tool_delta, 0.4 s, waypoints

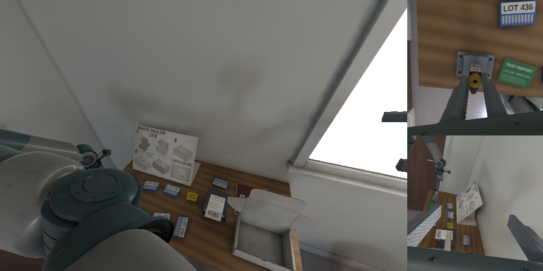R 386 182 221, -79 33 52, 49 -19 85, 128. L -449 654 379, 1 100 0, 100 -1 -6, 25. Base. Camera 781, 0 62 78, 100 0 0

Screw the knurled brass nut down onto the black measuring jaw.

R500500500500500500500 L500500500500500618494 B500500500
